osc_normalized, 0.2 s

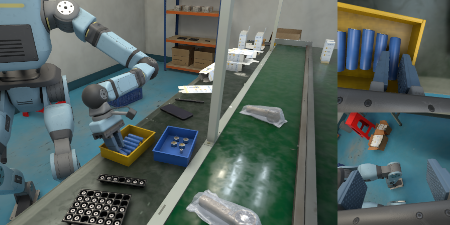R 537 -92 1036, -21 86 -47, 92 1 -39, 94. L 608 404 792, 26 26 -93, 71 -71 0, 17. Camera 1285 362 1252, -85 27 -45, 30 95 2

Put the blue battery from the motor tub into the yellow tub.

[0.000, 0.000, 0.000, 0.000, 0.000, 0.000, -1.00, -0.001, -0.001, -0.011, 0.000, 0.000, 0.000, 0.77]
